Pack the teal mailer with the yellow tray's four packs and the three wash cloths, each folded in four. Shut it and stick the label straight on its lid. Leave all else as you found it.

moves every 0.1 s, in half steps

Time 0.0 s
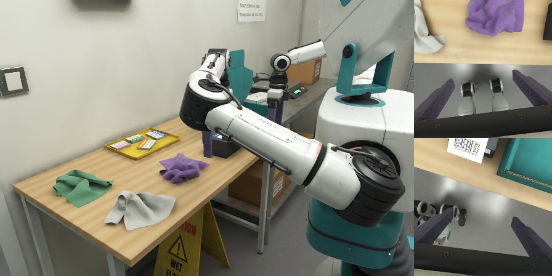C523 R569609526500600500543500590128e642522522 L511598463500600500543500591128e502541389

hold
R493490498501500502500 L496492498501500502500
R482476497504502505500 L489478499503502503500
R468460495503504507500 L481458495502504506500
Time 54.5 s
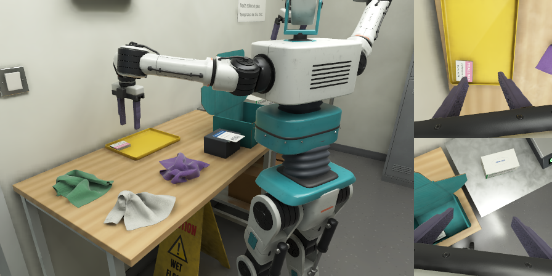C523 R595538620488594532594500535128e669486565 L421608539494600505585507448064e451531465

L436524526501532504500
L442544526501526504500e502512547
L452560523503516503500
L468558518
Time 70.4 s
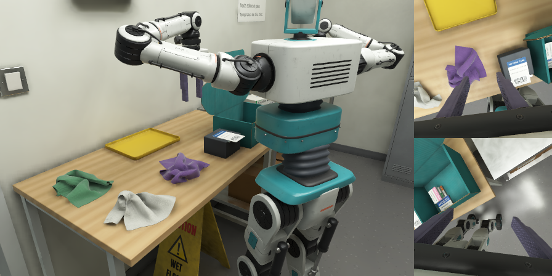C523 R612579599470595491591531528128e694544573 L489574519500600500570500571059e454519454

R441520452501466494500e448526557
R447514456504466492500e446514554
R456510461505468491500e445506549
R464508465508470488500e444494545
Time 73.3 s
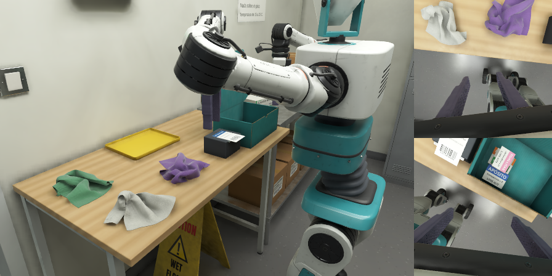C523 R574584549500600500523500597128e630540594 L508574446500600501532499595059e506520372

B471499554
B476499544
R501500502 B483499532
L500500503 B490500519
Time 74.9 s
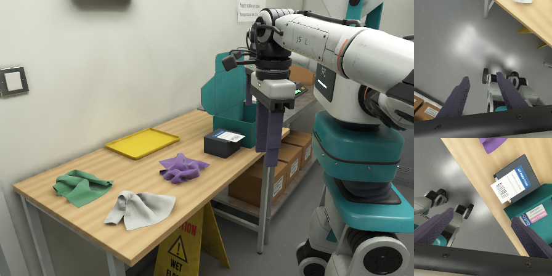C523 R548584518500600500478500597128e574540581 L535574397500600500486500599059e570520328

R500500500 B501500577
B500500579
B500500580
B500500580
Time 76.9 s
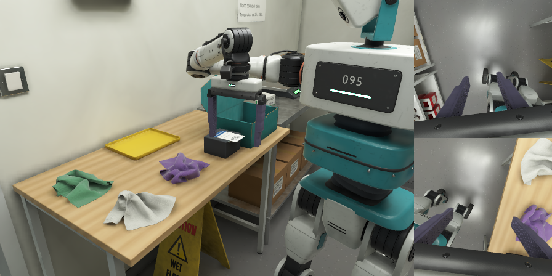C523 R522584445500600500414500552128e495540509 L600573351500600500419500558059e668519325

B546500500
B554500500
B559500500
B561500501
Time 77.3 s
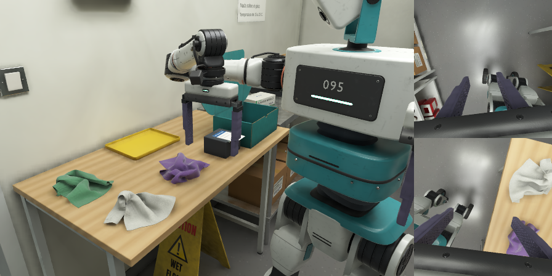C523 R505584431500600500414500552128e477540495 L583573337500600500419500558059e651519311

B560500501
B555500500
B548500500
B538500500
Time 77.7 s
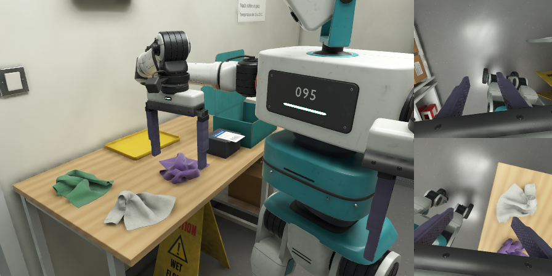C523 R483584413500600500414500552128e458540479 L561574319500600500419500558059e632519295

B526500500
B513500500
B503500498
B500500492
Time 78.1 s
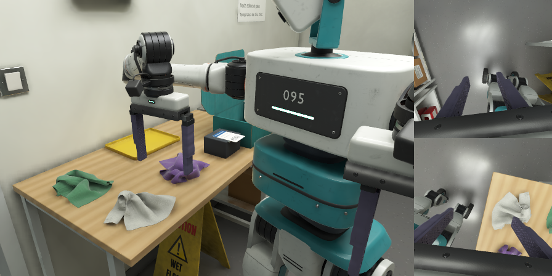C523 R478584408500600500414500552128e452540475 L555574315500600500419500558059e625519291

B502500484
B505500476
B507500468
B509500461
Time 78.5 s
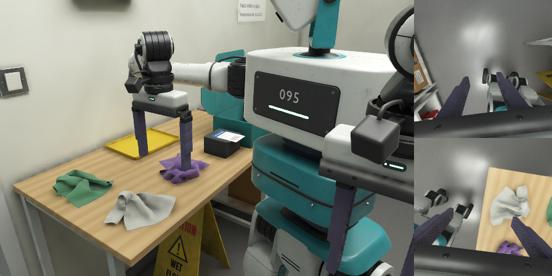C523 R476584414500600500418500558128e455540482 L547574315500600500423500564059e615519286

R500500503 B510500454
B511499448
L498500501 B512499442
B513499436
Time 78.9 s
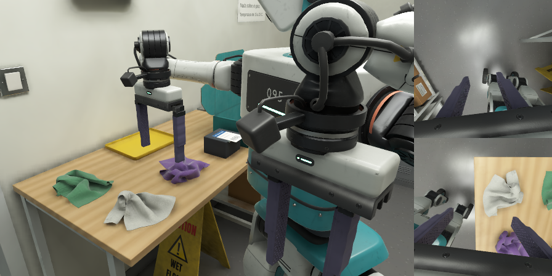C523 R473584425500600500427500568128e463540498 L531574318500600500432500574059e590519279

B514499431
B515499428
B515499425
L498500501 B515499422
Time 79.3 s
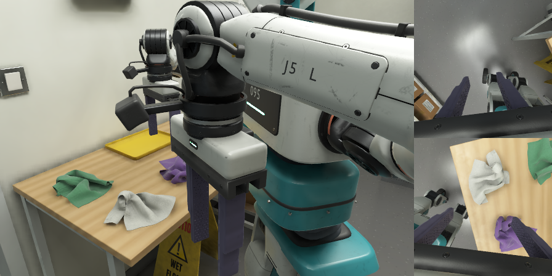C523 R473584446500600500445500584128e479540517 L502574328500600500452500588059e554519276

R501500502 B516499419
B517499418
B517499419
B516499420
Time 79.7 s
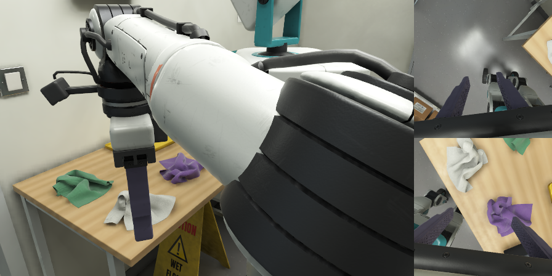C523 R477584467500600500468500595128e501540534 L476574345500600500476500597059e513519281

B516499420
B516499422
B515499425
B514499429
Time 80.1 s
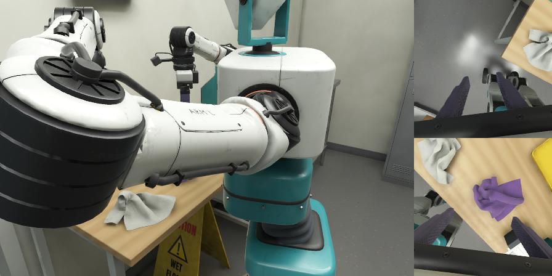C523 R486584485500600500492500600128e525540545 L455574367500600500500500600059e477519296

L502500499 B513499434
B513499439
B512499444
B510499450
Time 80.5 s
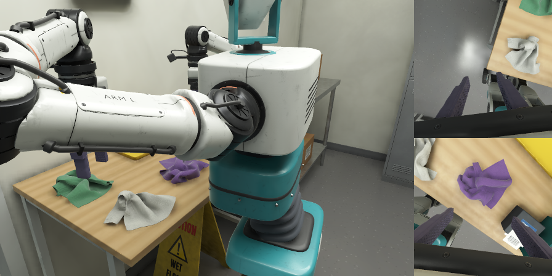C523 R496584498500600500511500599128e546540549 L444574388500600500519500598059e451519314

B508500456
B507500463
R499500498 L500500497 B506500471
B505500479
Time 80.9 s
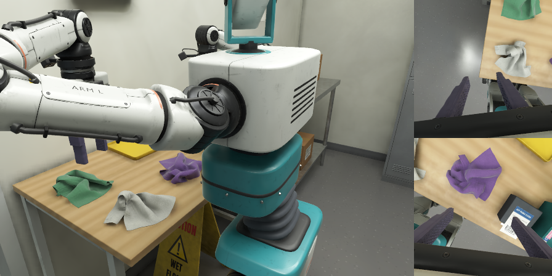C523 R504584504500600500523500597128e559540549 L439574401500600500530500595059e437519327

B503500487
R499500498 B501500494
hold
hold
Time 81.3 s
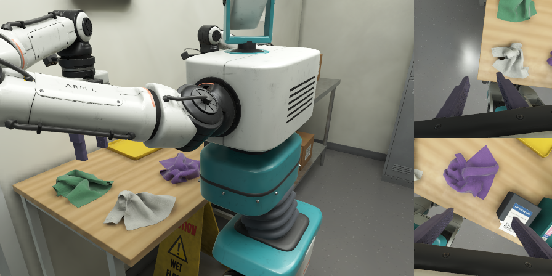C523 R505584505500600500525500597128e561540549 L438574404500600500533500594059e435519330

hold
L500500500
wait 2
B501500496
B503500483
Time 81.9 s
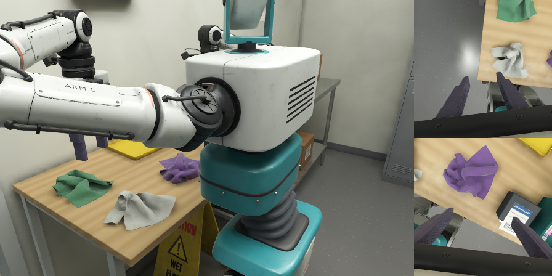C523 R506584506500600500526500597128e562540549 L437574405500600500534500594059e434519330

B505500465
L500500503 B508500450
R503500503 L501500504 B509499444
R501500502 L500500503 B509499448
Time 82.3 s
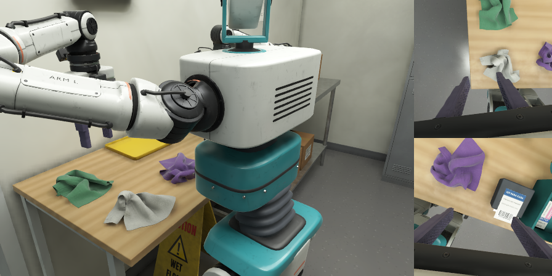C523 R516584512500600500538500592128e578540547 L435574421500600500546500589059e421519348

B506500459
B503500477
L499500496
R499500498
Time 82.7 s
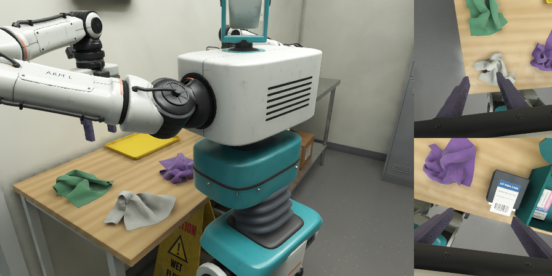C523 R522584514500600500546500589128e587540545 L434574430500600500553500585059e415519359

hold
L500500500
R500500500
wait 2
R496504498500500500497 L502504512500506500500
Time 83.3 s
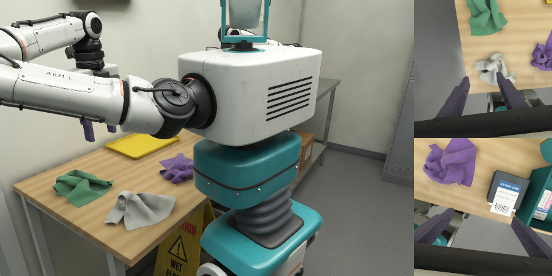C523 R522584514500600500545500589128e586540545 L434574430500600500552500585059e415519358

R492508496500498500491e496494501 L506510523500514500497
R488512494 L506514536500524500500
R484514493500498500485 L508518545500530500500
R482516491500496500500 L509520549500530500500
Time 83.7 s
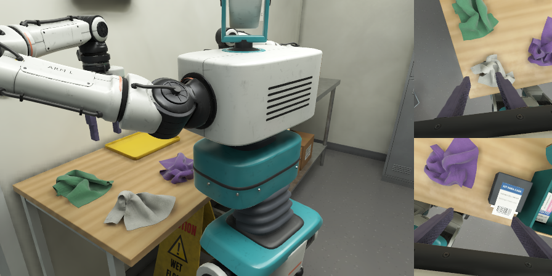C523 R519586513500600500544500590128e584540545 L436577437500600500566500575056e413517366

R482516491500496500480 L510520551500532500495
R482516491500496500500 L510518551502532499500
R481516489498496501494 L509518549503532500500
R481514489 L509520549503530500500
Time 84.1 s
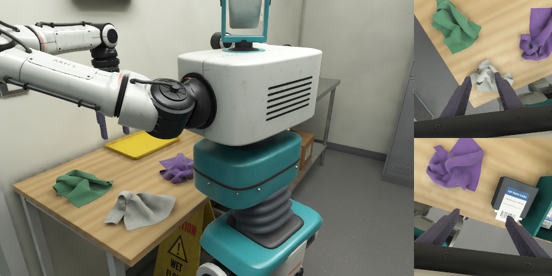C523 R515590511500600500541500591102e579542546 L438581448500600500582500557051e411515378

R482514491501498502492 L509520549500530500495e499494552
R481518492500496500500 L507520551500532500500e501492553
R478522489500496500492 L510520551502532499500e500500551
R477522488500496500500 L510520551503532500500
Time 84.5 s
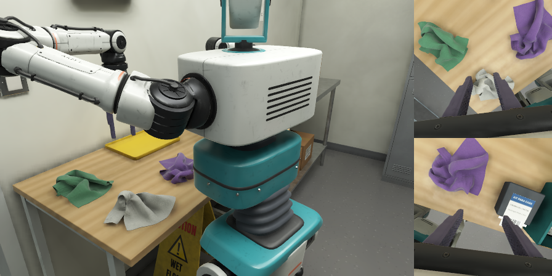C523 R512593509500600500539500592086e574543546 L440585458500600499592500538046e411514390

R476522489500496500491 L510520551501532502496
R477526490500496500500 L510522551500530500500
R480528491501498502490 L513526551500530500497
R480528491 L514528553503532500500
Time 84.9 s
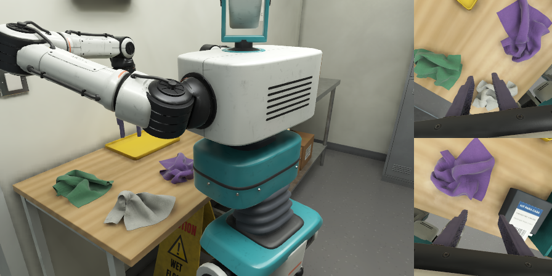C523 R506600507501600500537499593067e568546546 L443590471500600499599500512039e412517403

R482528491498498501491 L515530554503532500500
R484528493 L517532556500530500500
R485530494500500500491 L518532557500530500496
R488534494500502500500 L518536557503532500500e519516556
